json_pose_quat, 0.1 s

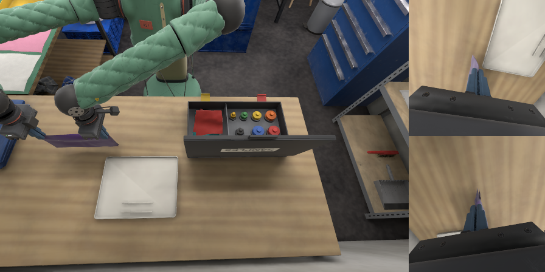R 796 -366 152, 4 0 -100, -100 -1 -4, 2. L 794 -135 150, 5 0 -100, 100 1 5, 2. Base. Camera 1109 207 825, -42 5 -91, 2 100 4
{"right": {"position": [0.796, -0.366, 0.152], "rotation": [0.014, -0.710, 0.704, -0.016], "gripper": 0.002}, "left": {"position": [0.794, -0.135, 0.150], "rotation": [0.017, 0.705, 0.709, 0.017], "gripper": 0.002}, "base": [0.000, 0.000, 0.000]}

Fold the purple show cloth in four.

{"right": {"position": [0.795, -0.325, 0.150], "rotation": [0.018, -0.710, 0.704, -0.019], "gripper": 0.000}, "left": {"position": [0.793, -0.094, 0.148], "rotation": [0.016, 0.705, 0.709, 0.019], "gripper": 0.000}}
